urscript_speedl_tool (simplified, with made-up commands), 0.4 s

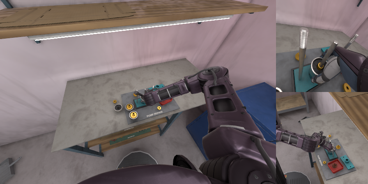R 48 550 386, -30 94 17, 51 0 86, 58, tips 13 1 105, 20 71 105, 5 72 105, -8 36 47, -18 35 43. Base. Head -7 52. Camera 1522, 0 78 62, 100 0 0

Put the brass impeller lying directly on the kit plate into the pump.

speedl(in_tool([0.017, 0.000, -0.047, 0.00, 0.00, 0.00]), a=5)
rq_move(42)
set_thumb([-0.001, 0.004, 0.000])
set_index([0.000, 0.010, 0.000])
set_middle([0.000, 0.006, 0.000])
set_ring([0.000, -0.005, 0.011])
set_little([-0.001, -0.005, 0.010])
set_base([0.000, 0.000, 0.000])
set_head([0.00, 0.00])
